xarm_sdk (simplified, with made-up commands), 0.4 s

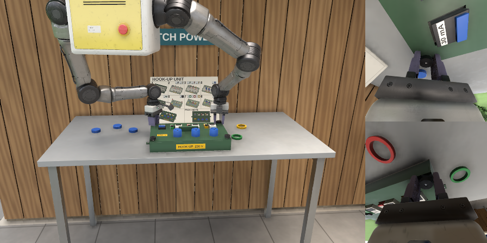R 440 -378 76, 0 0 -100, 5 -100 0, 31. L 348 -34 77, 0 0 -100, -96 29 0, 27. Base. Camera -1127 -470 614, 93 17 -33, 19 -98 0
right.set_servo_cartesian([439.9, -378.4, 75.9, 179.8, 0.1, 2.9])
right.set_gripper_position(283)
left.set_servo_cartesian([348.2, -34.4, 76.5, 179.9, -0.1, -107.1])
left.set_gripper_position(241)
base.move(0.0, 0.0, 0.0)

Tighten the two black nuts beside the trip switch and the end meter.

right.set_servo_cartesian([440.0, -378.2, 75.9, 179.9, 0.1, -0.2])
right.set_gripper_position(3)
left.set_servo_cartesian([348.6, -33.6, 76.5, 179.9, -0.1, -109.7])
left.set_gripper_position(3)
base.move(-0.1, 0.0, 0.0)
